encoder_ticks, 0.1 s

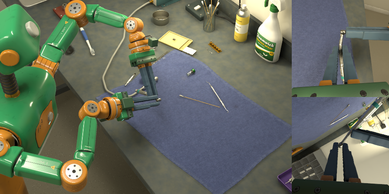R joints 77 5 -78 108 -162 66 -80, 435 166 124, 71 64 -31, -41 72 56, 9. L joints -23 114 24 95 149 -56 149, 418 213 111, 38 -61 -69, -60 -73 32, 9. Torso joints 735. Camera 688 -887 1215, -18 69 -70, 97 22 -4
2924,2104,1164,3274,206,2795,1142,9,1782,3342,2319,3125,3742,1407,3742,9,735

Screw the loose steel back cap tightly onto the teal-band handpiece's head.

2925,2104,1164,3274,207,2796,1142,7,1784,3340,2319,3125,3742,1406,3742,0,735
